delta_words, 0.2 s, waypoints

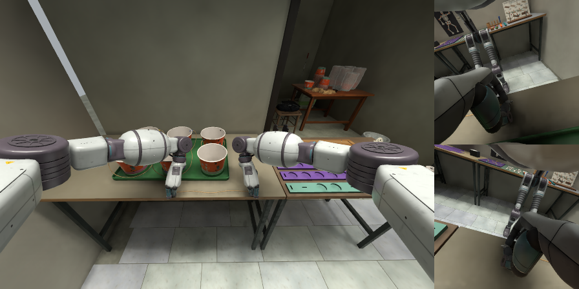R 192 616 462, 27 96 0, -12 3 -99, 0, tips 25 45 133, 27 69 135, 9 54 81. L -235 616 457, -26 97 -2, -16 -3 99, 0, tips 24 -44 133, 27 -69 135, 9 -55 79. Base. Head 0 35. Camera 1415, 0 57 82, 100 0 0

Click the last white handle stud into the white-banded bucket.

R left 2 up 2 open 1t501508497i501493496m500501498 L right 1 up 2t500494498i501505498m500500500 B500500500
